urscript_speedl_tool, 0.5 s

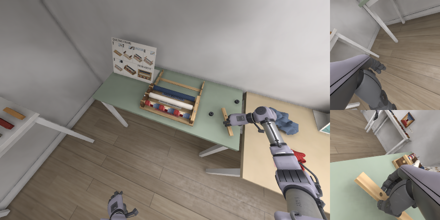R 457 745 280, 0 98 19, -100 1 -2, 18, tips 15 29 124, 22 63 125, 5 63 125, -11 40 60, -27 37 55. L -250 844 -181, -1 97 -26, 58 -20 -79, 96, tips 15 12 123, 26 -105 124, 5 -106 125, -16 -106 122, -40 -102 103. Base. Camera 1597, 0 88 47, 100 0 0

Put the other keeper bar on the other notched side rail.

speedl(in_tool([-0.186, 0.177, -0.041, 0.11, -0.01, 0.58]), a=5) # right
rq_move(245) # right
set_thumb([0.000, 0.000, 0.000]) # right
set_index([0.000, 0.000, 0.000]) # right
set_middle([0.000, 0.000, 0.000]) # right
set_ring([0.000, 0.003, -0.005]) # right
set_little([0.000, 0.003, -0.006]) # right
speedl(in_tool([0.000, 0.000, 0.000, 0.00, 0.00, 0.00]), a=5) # left
rq_move(0) # left
set_thumb([0.000, 0.000, 0.000]) # left
set_index([0.000, 0.000, 0.000]) # left
set_middle([0.000, 0.000, 0.000]) # left
set_ring([0.000, 0.000, 0.000]) # left
set_little([0.000, 0.000, 0.000]) # left
set_base([0.000, 0.000, 0.000])
